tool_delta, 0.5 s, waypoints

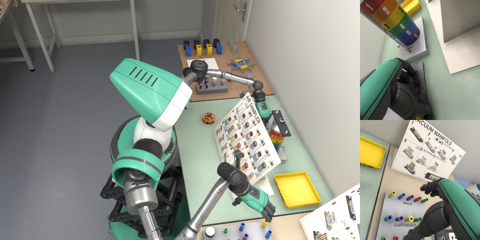R 266 940 481, 0 100 0, 97 0 -25, 96, tips 15 -12 123, 21 106 124, 4 106 125, -13 107 122, -28 104 102. L 456 1182 1106, -1 100 0, -38 0 92, 13, tips 17 -27 107, 17 -67 108, 7 -44 74, -10 -40 66, -21 -39 60. Base. Camera 1188, 1 72 69, 100 -2 0

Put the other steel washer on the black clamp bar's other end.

R500500500 L502500504500500500501t500500501i500500500m500500500r500500500l500500500
